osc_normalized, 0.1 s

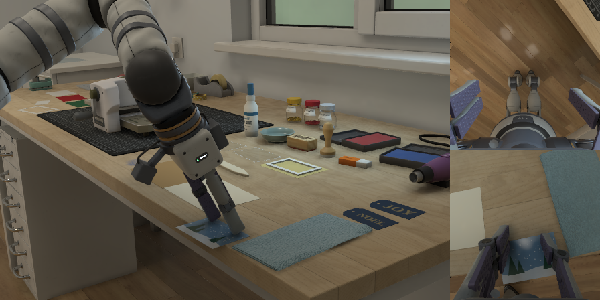R 131 -597 23, 32 -30 -90, -82 -57 -10, 48. L 344 -10 276, 0 0 -100, 0 -100 0, 120. Camera -611 -758 324, 94 20 -26, 20 -98 -4

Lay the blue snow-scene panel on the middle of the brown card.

[0.000, 0.000, 0.019, 0.000, 0.000, 0.000, -0.46, 0.000, 0.000, 0.000, 0.000, 0.000, 0.000, -1.00]
